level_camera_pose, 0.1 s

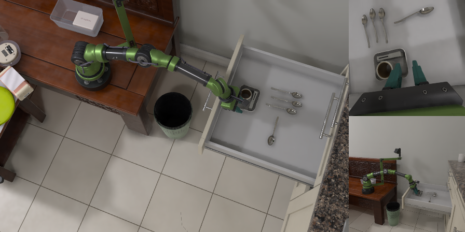R 186 1672 599, 46 89 -6, -36 13 -92, 31. Camera 2208, -5 95 32, 100 6 0
R547918400546589494464513408031

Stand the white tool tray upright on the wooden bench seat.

R549923400546589494464513408031
